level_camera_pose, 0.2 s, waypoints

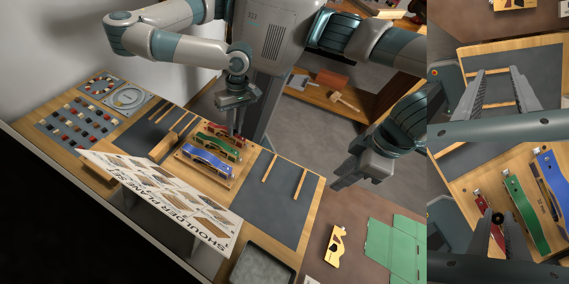R 93 535 433, 7 99 -16, -92 0 -38, 20. L 363 480 223, 0 100 0, -53 0 -85, 40. Base. Camera 649, 3 81 58, 100 -3 0
R523634358507599484408500462020 L591620306500600500447500415040 B500500500

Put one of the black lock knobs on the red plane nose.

R529635358512599488429500429000
